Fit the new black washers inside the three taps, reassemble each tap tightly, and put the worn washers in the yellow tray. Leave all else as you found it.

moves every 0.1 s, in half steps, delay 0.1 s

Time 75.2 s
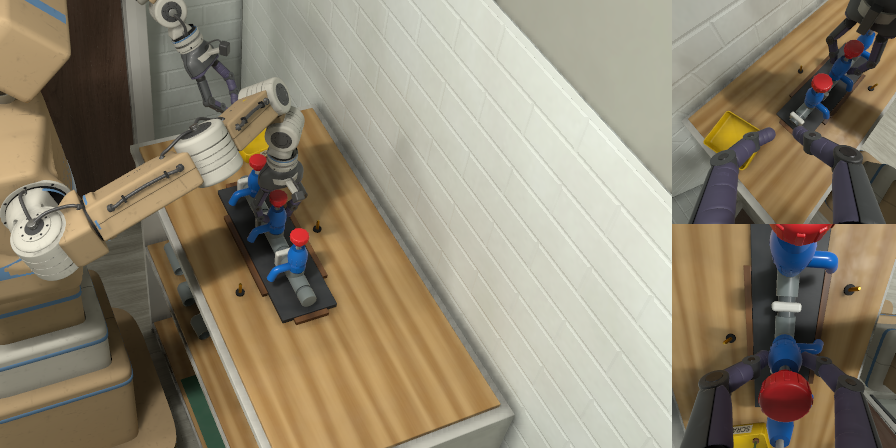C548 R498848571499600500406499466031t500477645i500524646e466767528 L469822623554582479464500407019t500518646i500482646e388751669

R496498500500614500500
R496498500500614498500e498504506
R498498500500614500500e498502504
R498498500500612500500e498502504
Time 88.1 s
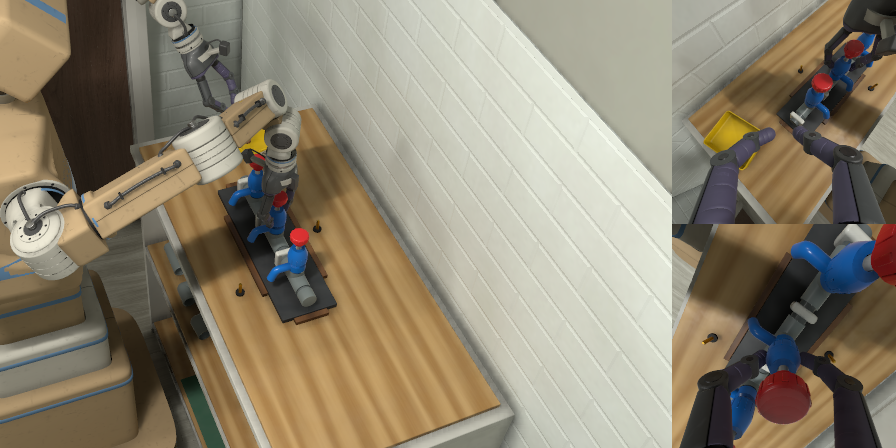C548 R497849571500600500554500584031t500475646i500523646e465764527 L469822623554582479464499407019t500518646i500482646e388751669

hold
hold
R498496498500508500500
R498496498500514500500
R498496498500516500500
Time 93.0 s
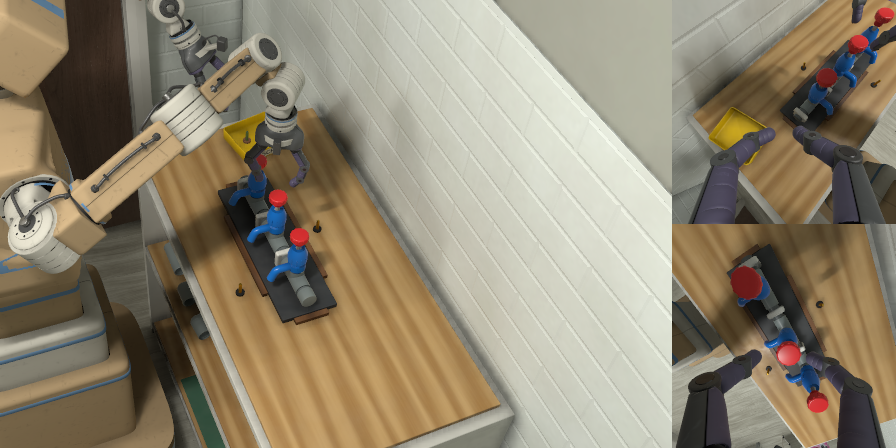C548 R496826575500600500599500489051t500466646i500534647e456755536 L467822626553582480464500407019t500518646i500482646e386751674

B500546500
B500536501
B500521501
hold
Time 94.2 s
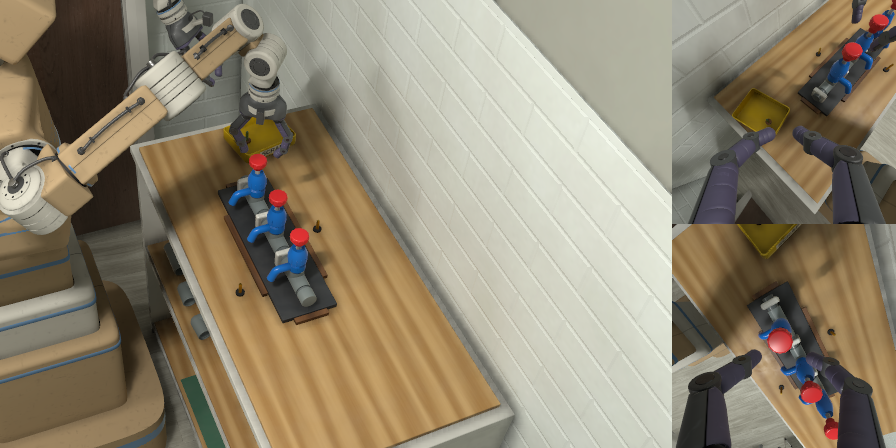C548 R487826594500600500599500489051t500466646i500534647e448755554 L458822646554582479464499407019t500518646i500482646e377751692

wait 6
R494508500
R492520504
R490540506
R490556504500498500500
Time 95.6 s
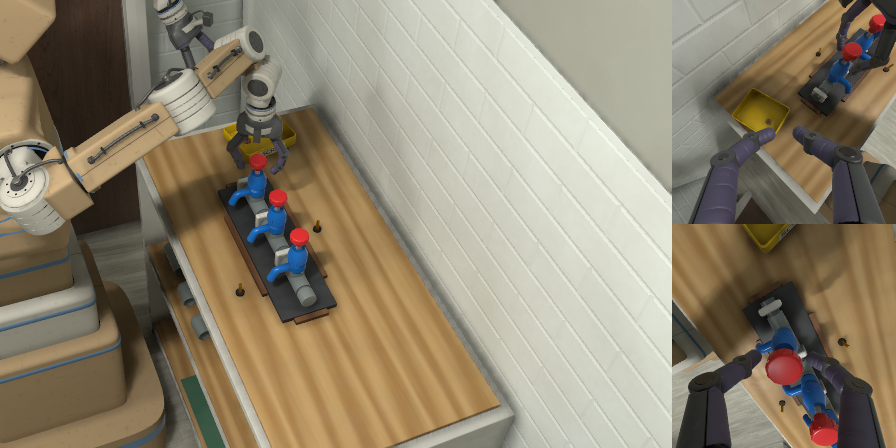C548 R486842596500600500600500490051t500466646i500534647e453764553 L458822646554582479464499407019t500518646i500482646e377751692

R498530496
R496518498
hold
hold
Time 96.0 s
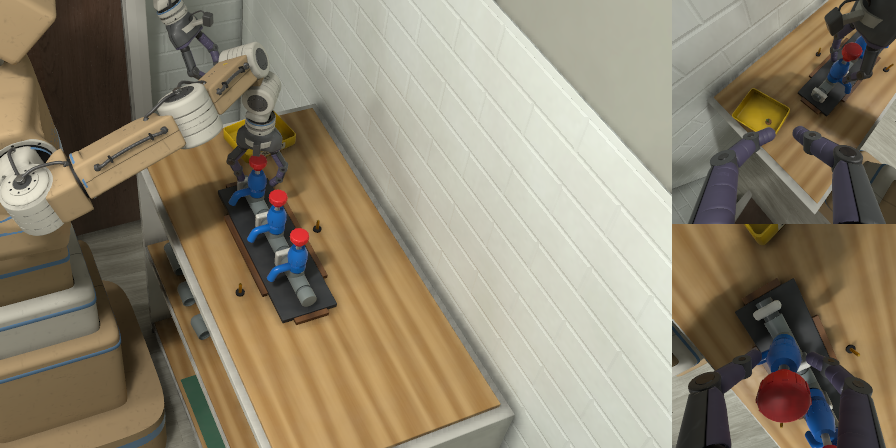C548 R486849596500600500600500490051t500466646i500534647e456769552 L458822646554582479464499407019t500518646i500482646e377751692

R498498496
hold
Rt500506500i500494500
Rt500512500i500488500
Rt500512500i500488500
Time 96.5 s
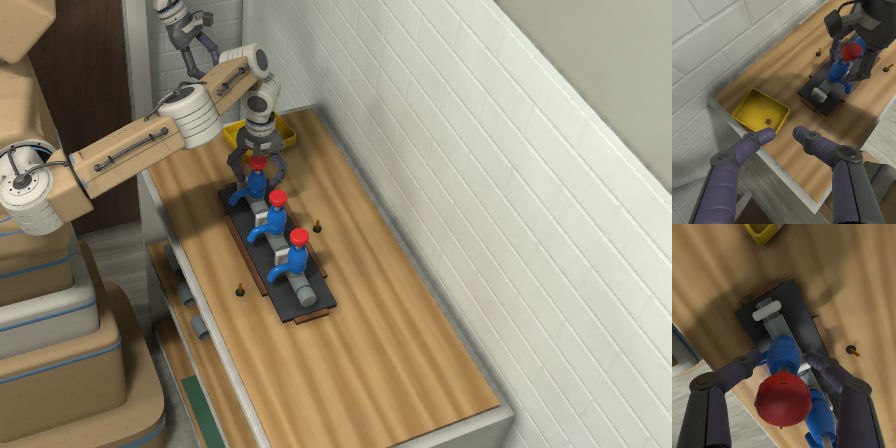C548 R486849596500600500600500490046t500469646i500531647e456769552 L458822646554582479464499407019t500518646i500482646e377751692

Rt500505499i500492498
Rt500516494i500475490
Rt500530486i500457476
R496498496500496500500t500538479i500449466
R496496496500480500500t500537480i500450467
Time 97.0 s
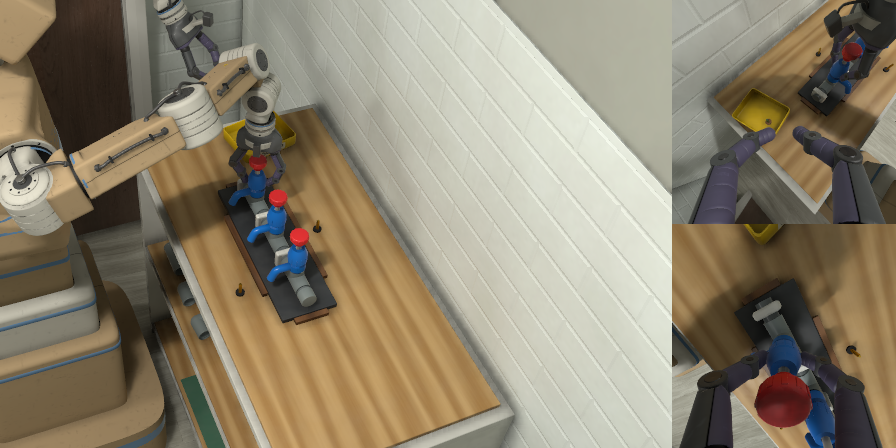C548 R486849596500600500600500490033t500475646i500524646e456769552 L458822646554582479464499407019t500518646i500482646e377751692

R496496496500460500500t500538479i500449466
R498496496500426500500t500537480
R498494496500398500500i500448466
R498494496500384500500
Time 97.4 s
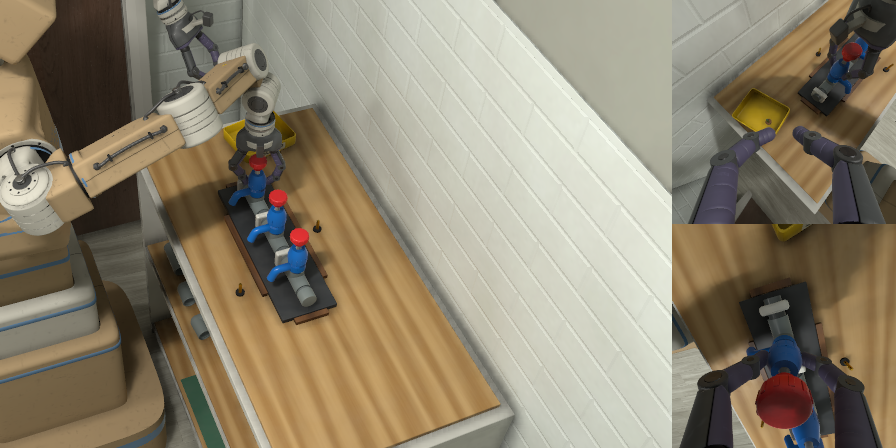C548 R486850596500600500599500511031t500477645i500524646e455768552 L458822646554582479464499407019t500518646i500482646e377751692

R498496496502382500500
R498496496502382500500
R498496496500382500500
R498496496500384500500e494500510
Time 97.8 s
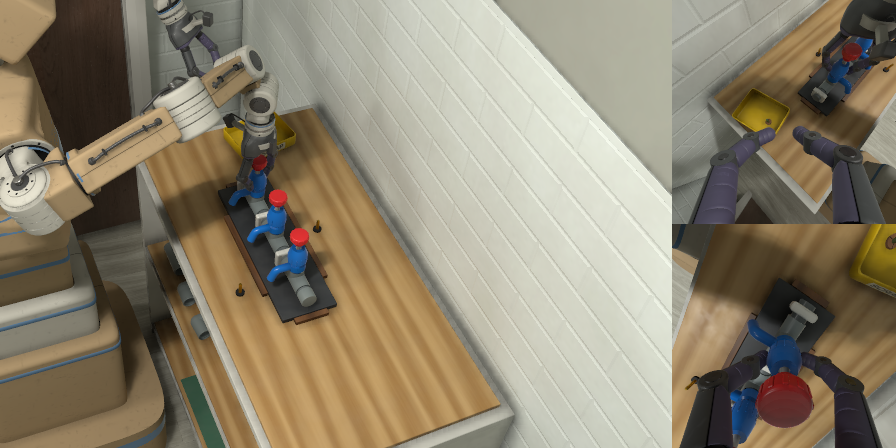C548 R486849596500600500549500587031t500476645i500524646e454764551 L458822646554582479464499407019t500518646i500482646e377751692

R496496496500384500500e498510510
R496496496500382500500
R496496498500382500500e496504508
R496496498500380500500e498508508
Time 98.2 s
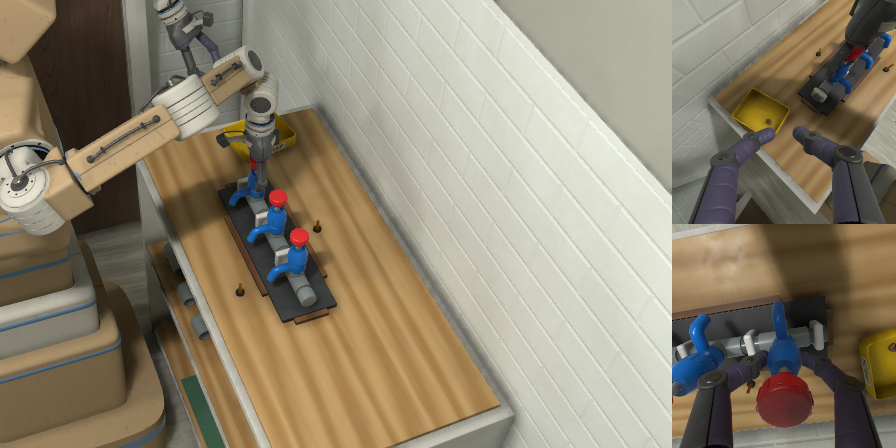C548 R486849596500600500467500594031t500477645i500524646e454763551 L459822646554582479464499407019t500518646i500482646e377751692

R496496496500384500500e498506508
R496496496500384500500e498504506
R496496496500382500500e496502508
R496496496500380500500e498504506
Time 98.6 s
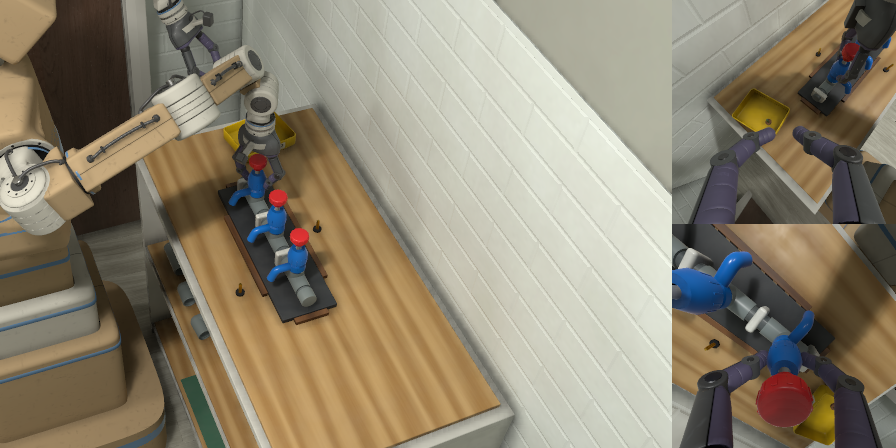C548 R486849596500600500411500546031t500476645i500524646e454763551 L459822646554582479464499407019t500518646i500482646e377751692

R496496496500384500500e498506506
R496496496500384500500e498506506
R496496496500384500500e498504506
R496496496500382500500e498504506
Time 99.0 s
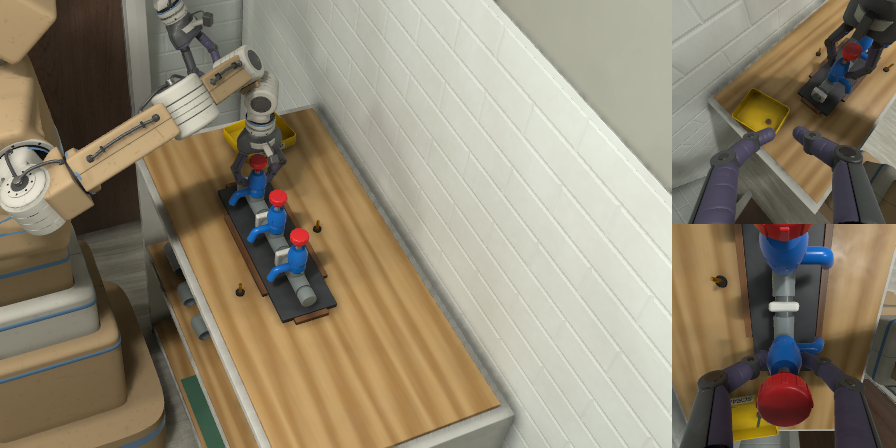C548 R486849596500600500412500453031t500476645i500524646e454763551 L458822646554582479464499407019t500518646i500482646e377751692

R496496496500384500500e498502504
R496496496500382500500e498504504
R496496496500380500500e498502504
R496496496500382500500e500504502
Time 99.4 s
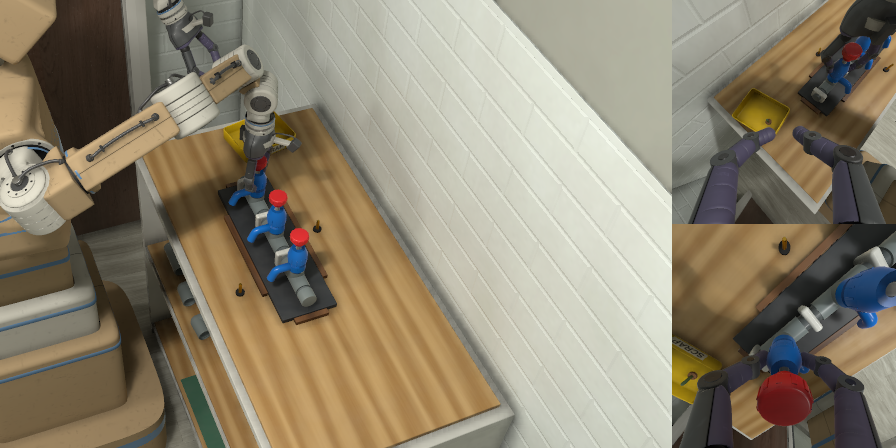C548 R486849596500600500478500402031t500476645i500524646e454763552 L458822646554582479464499407019t500518646i500482646e377751692

R496496496500382500500e500506504
R496496496500384502500
R498496496500384502500e496498504
R498496496500382500500
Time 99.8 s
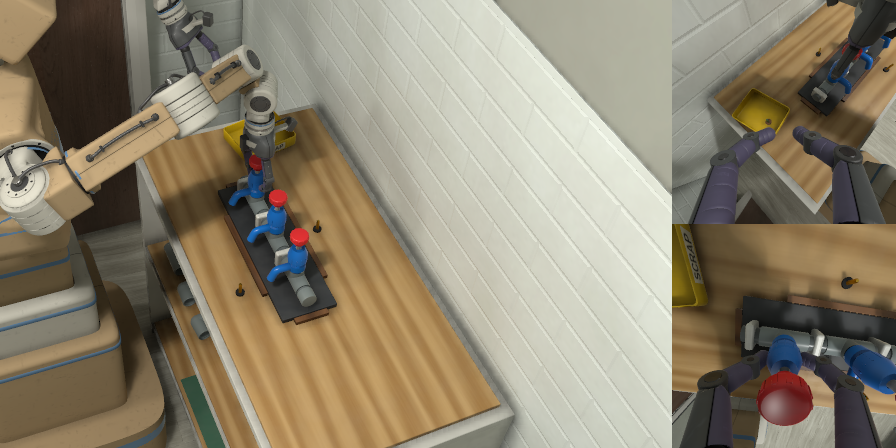C548 R486849596500600500560500420031t500476645i500524646e453762552 L458822646554582479464499407019t500518646i500482646e377751692

R498496496502382500500
R498496496502392500500
R494496496502404500500
R494496496500440498500
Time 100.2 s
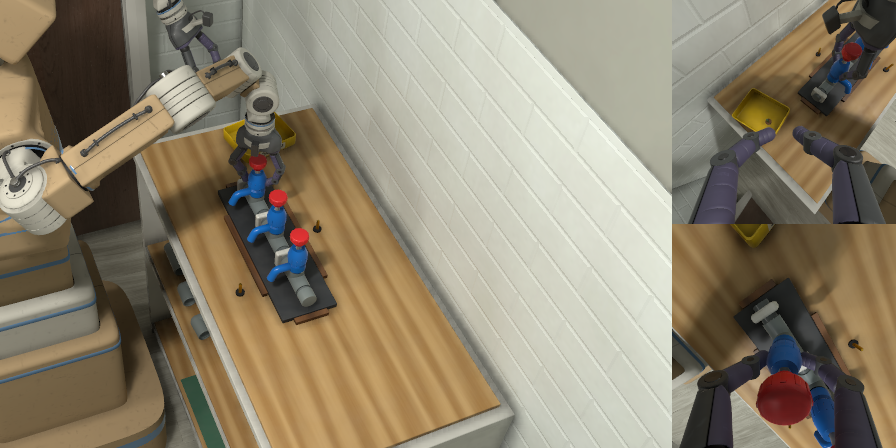C548 R486849596500600500600500491031t500476645i500524646e452759551 L458822646554582479464499407019t500518646i500482646e377751692

R494496496
hold
hold
R498498498500500500500
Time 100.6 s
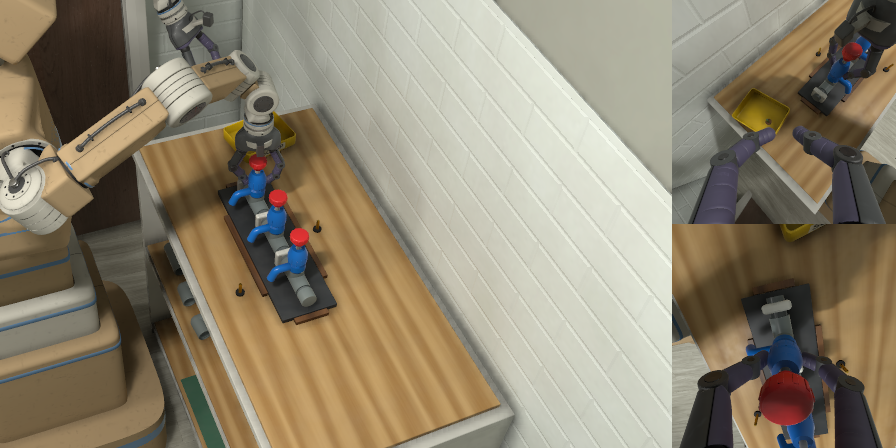C548 R486849596501600500598499518031t500477645i500524646e450756552 L458822646554582479464499407019t500518646i500482646e377751692

hold
hold
hold
R498498498500500500500
hold
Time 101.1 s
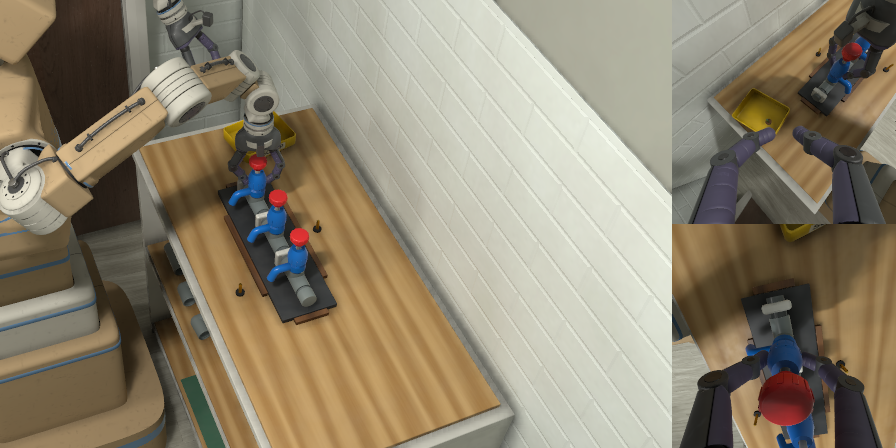C548 R486849596501600500598499518031t500477645i500524646e450756552 L458822646554582479464499407019t500518646i500482646e377751692

hold
hold
R496496496500502500500t500527488i500459479
R496496496500504502500t500508498i500487497
Rt500499500i500501500
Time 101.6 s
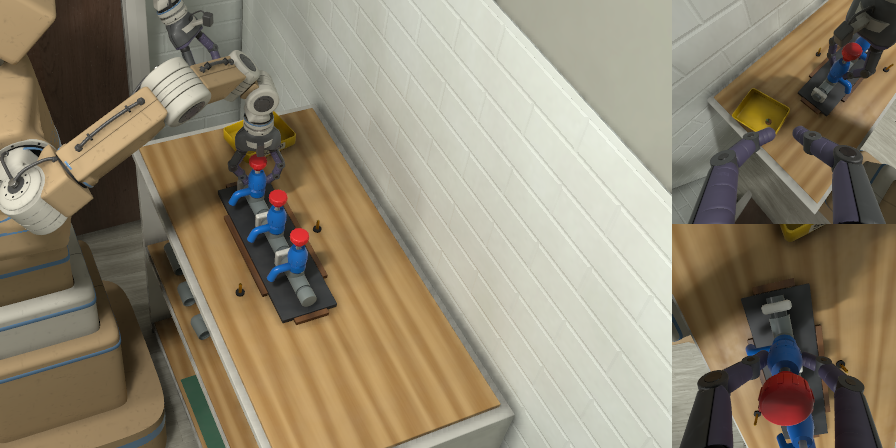C548 R486849596501600500598499518031t500477645i500524646e450756552 L458822646554582479464499407019t500518646i500482646e377751692

R498496496500504502500t500497500i500503500
R500498496500518500500t500496500i500503500
R500498496500540500500
R500498498500574500500
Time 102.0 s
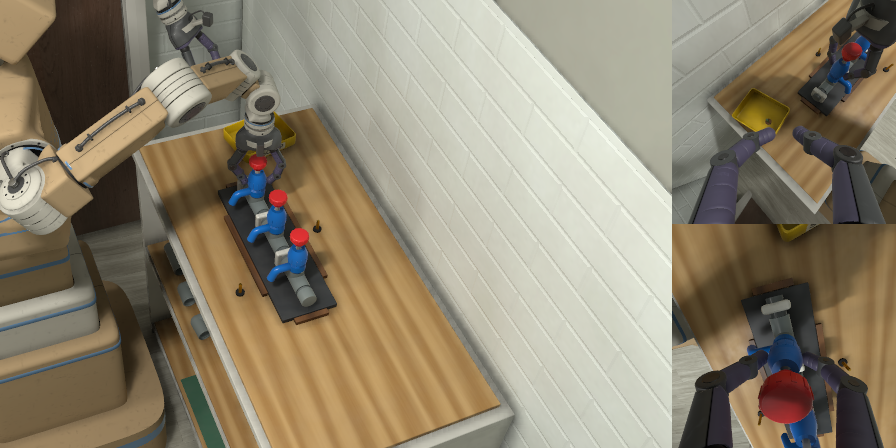C548 R486849596500600500599500512038t500473645i500528647e450757552 L458822646554582479464499407019t500518646i500482646e377751692

R498498498500602500500t500499500i500501500
R498498498500616500500t500498501i500501500
R498498496500620500500e514536504
R498498496500620498500i500501500
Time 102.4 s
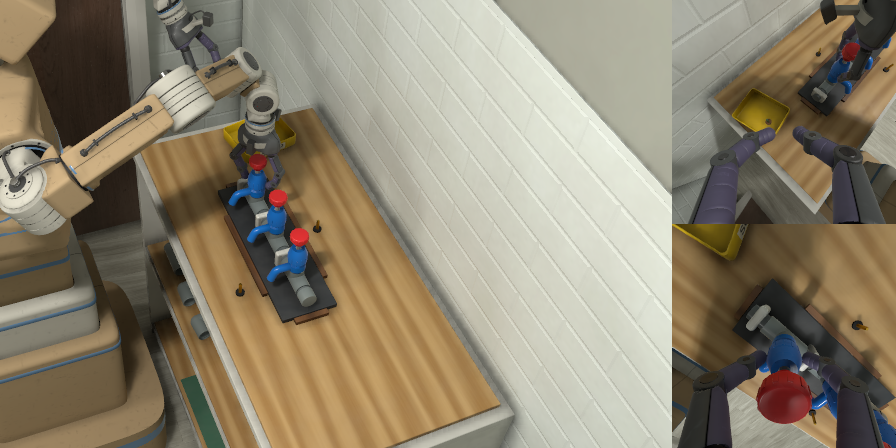C548 R486849596500600500585500447041t500471645i500529647e452760552 L458822646554582479464499407019t500518646i500482646e377751692

R498498496500618500500t500499500
R496498498500618500500
R496498498500622500500
R498498496498620500500e498512510
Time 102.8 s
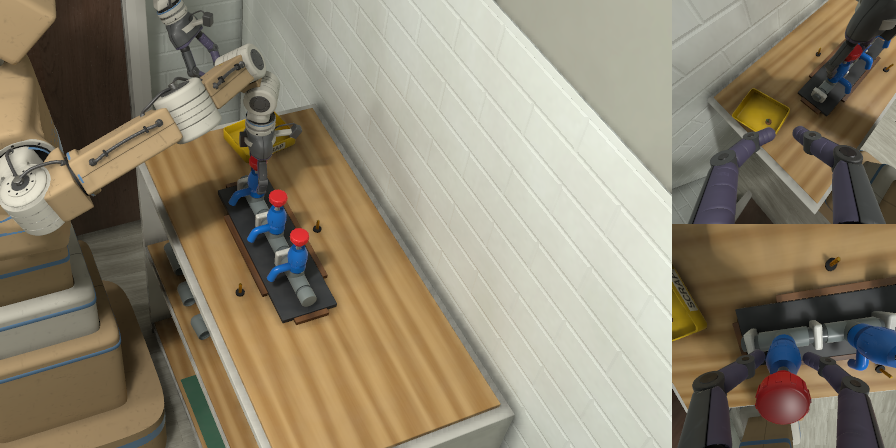C548 R486849596500600500513500401044t500470646i500530647e455766551 L458822646554582479464499407019t500518646i500482646e377751692

R498498496498620500500
R496496498500618500500e496504508
R494498498500620500500e498502504
R496498494500622500500e498502504
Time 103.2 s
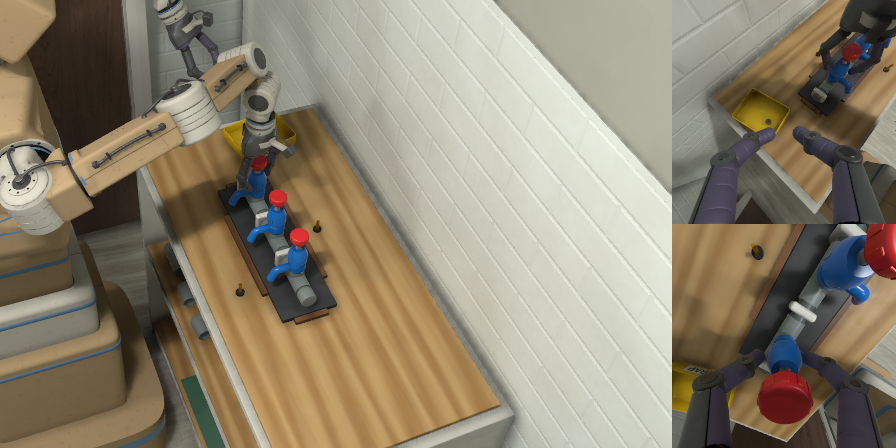C548 R486849597500600500432500427044t500470646i500530647e455768552 L458822646554582479464499407019t500518646i500482646e378751692

R498498496500622500500e496500506
R498498496500622500500
R498498496500620498500e498506506
R496498496500622500500e496500506
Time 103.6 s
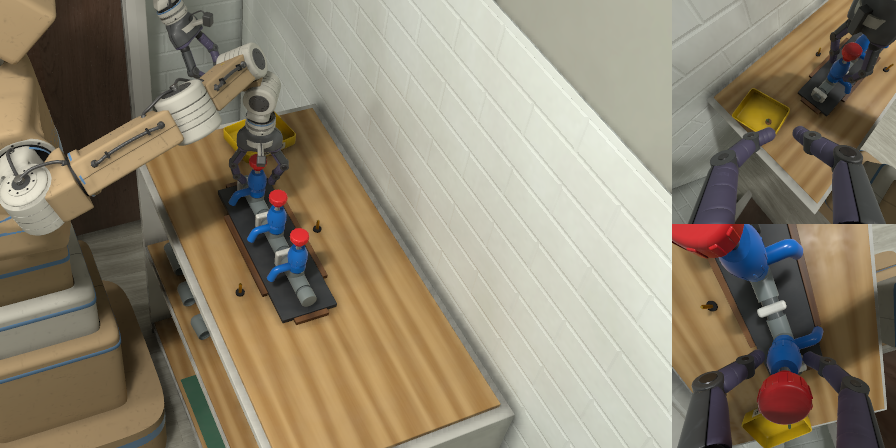C548 R486849596500600500400500506044t500470646i500530647e455767552 L458822646554582479464499407019t500518646i500482646e378751692

R496498496500618500500
R496496496500620500500e498510508
R498498496500622500500e496500506
R498498498500620500500e496500506
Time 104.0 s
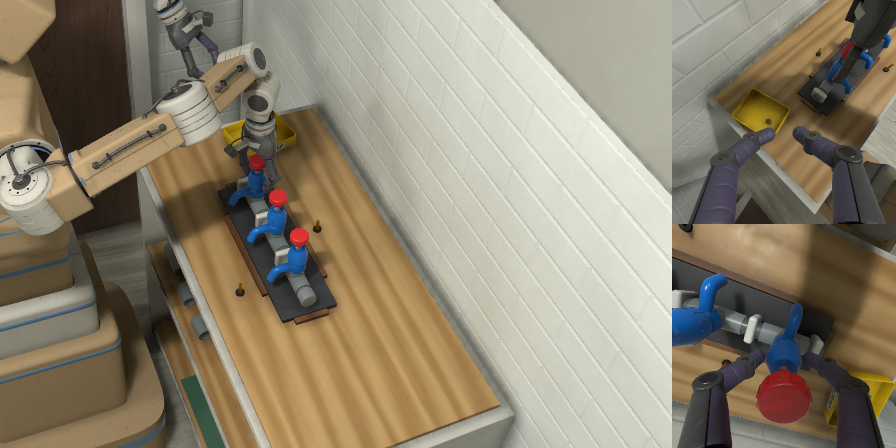C548 R486849596500600500442500581044t500470646i500530647e455768552 L458822646554582479464499407019t500518646i500482646e377751692

R496498496500622500500e498502504
R496498496500622500500e498504504
R498498496500620500500e500508504
R498498496500620500500e500506504
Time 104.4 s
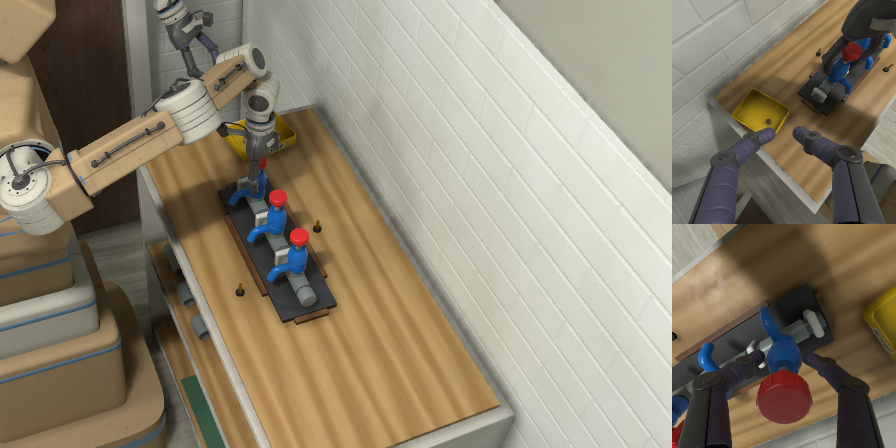C548 R486849596500600500525500597044t500470646i500530647e455767552 L458822646554582479464499407019t500518646i500482646e377751692

R498498496500618500500e498502504
R496498498500612500500
R496496498500600498500
R496498496500562498500
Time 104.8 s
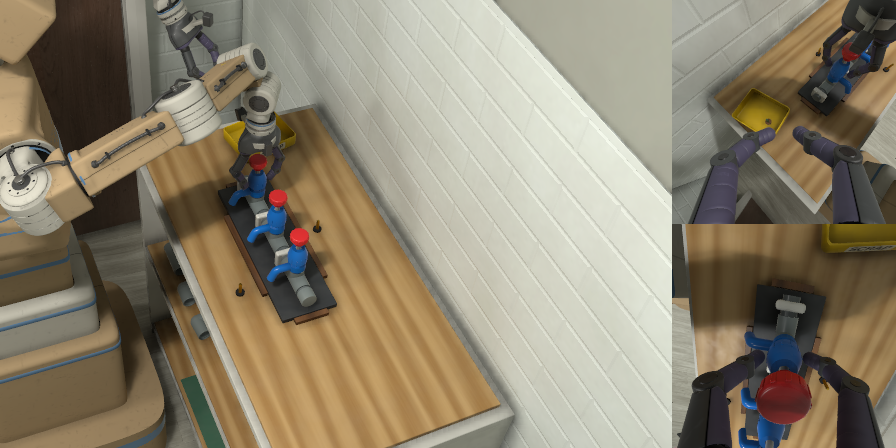C548 R486849596500600500590500544044t500470646i500530647e455768552 L458822646554582479464499407019t500518646i500482646e377751692

R498498494500522500500
hold
R496498498
hold
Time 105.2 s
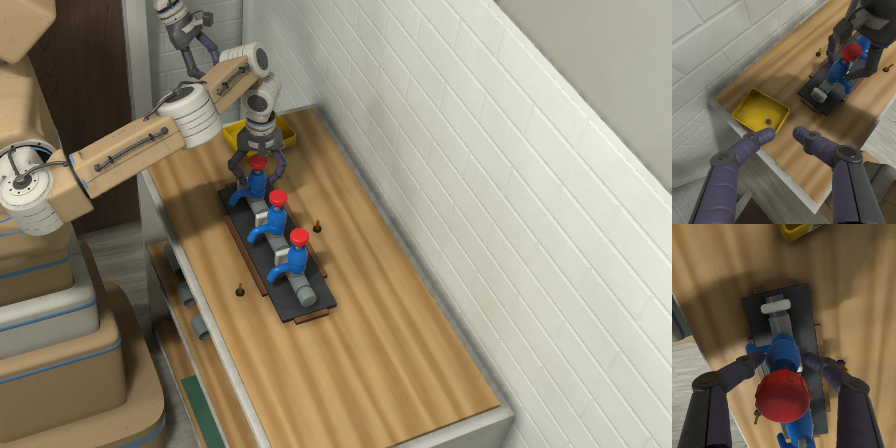C548 R486849596500600500598500518044t500470646i500530647e455769552 L458822646554582479464499407019t500518646i500482646e377751692

Rt500505500i500495500
hold
R496498496t500505500i500495500
R496498496500498500500t500503499i500495499
